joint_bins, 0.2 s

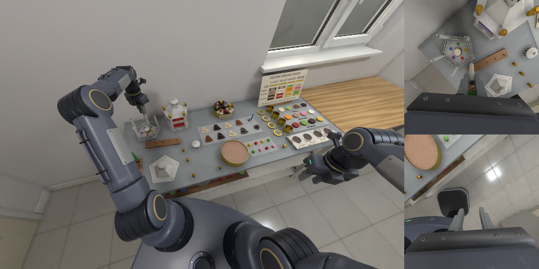R joints -27 -11 -29 118 -27 72 6, 301 -309 314, 0 0 -100, 0 -100 0, 35. L joints 28 39 7 57 -24 77 -30, 534 493 254, 0 1 -100, -18 -98 -1, 13. Torso joints 560. Base. Head 14 52. Camera 45 18 787, 60 15 -79, 24 -97 0

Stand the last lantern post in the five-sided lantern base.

128 128 128 128 128 128 128 82 130 129 127 132 128 122 128 23 128 128 128 128 128 128
